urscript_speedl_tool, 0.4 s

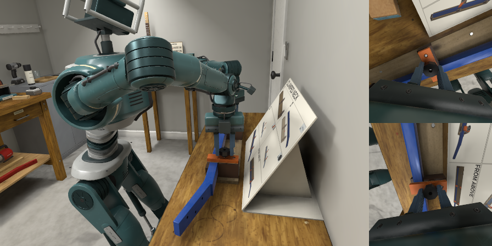R 98 364 702, 0 100 -1, 99 0 -11, 32. L 167 367 979, -1 100 0, -77 0 -64, 32. Base. Camera 1338, -2 35 94, 100 7 0

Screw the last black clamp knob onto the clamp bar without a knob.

speedl(in_tool([0.001, 0.000, -0.002, 0.00, 0.01, 0.07]), a=5) # right
rq_move(254) # right
speedl(in_tool([-0.001, 0.001, -0.002, 0.01, -0.01, 0.07]), a=5) # left
rq_move(255) # left
set_base([0.000, 0.000, 0.000])
